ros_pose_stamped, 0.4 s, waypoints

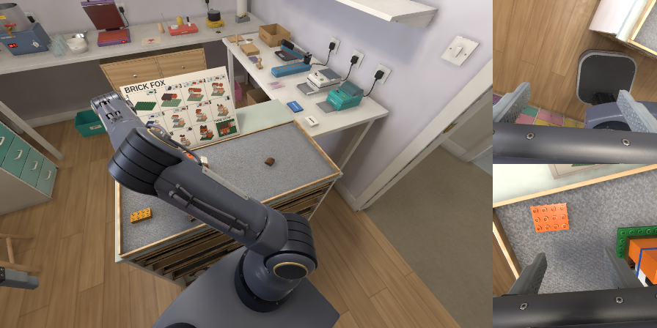R 599 -59 117, 0 -1 -100, -43 -90 1, 72. L 328 291 233, 0 0 -100, 0 -100 0, 110. Base. Head -40 52. Camera 30 -47 660, 47 -40 -79, -65 -76 0
right_pose: {position: {x: 0.5995, y: -0.0587, z: 0.1169}, orientation: {x: 0.976, y: -0.219, z: -0.001, w: 0.003}}
right_gripper: {position: 0.0720}
left_pose: {position: {x: 0.3281, y: 0.2914, z: 0.2335}, orientation: {x: 1.000, y: 0.000, z: -0.001, w: 0.000}}
left_gripper: {position: 0.1100}
base: {forward: 0.0000, left: 0.0000, turn_left: 0.000}
head: {pan: -0.706, tilt: 0.911}

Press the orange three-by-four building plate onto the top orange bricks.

right_pose: {position: {x: 0.6410, y: -0.0335, z: 0.0769}, orientation: {x: 0.977, y: -0.212, z: 0.000, w: 0.000}}
left_pose: {position: {x: 0.3282, y: 0.2914, z: 0.2337}, orientation: {x: 1.000, y: 0.000, z: -0.001, w: 0.000}}
base: {forward: 0.0000, left: -0.0001, turn_left: 0.000}
head: {pan: -0.705, tilt: 0.911}
